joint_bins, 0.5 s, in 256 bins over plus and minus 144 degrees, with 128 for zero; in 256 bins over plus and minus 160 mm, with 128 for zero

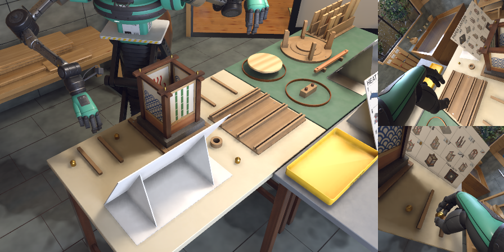R joints 67 34 -85 93 54 -46 22, 509 -12 97, 1 -1 -100, 72 70 0, 10, tips 17 38 123, 23 63 123, 3 63 123, -10 40 66, -21 39 60. L joints 133 142 -78 133 87 -101 3, 173 516 382, 0 0 -100, -96 -29 0, 36, tips 15 -21 124, 24 -72 125, 6 -72 126, -10 -40 66, -21 -39 60. Torso joints 322. Base. Camera 1399 505 980, -73 -13 -67, -18 98 1

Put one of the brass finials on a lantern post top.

136 126 132 140 132 115 135 0 128 128 128 128 128 128 128 128 128 128 128 128 128 128 128 128 128 128 128 128 128 128 97 128 128 128 128 128 128 128 128 128 128 128 128 128 128 128 128 128 128 128
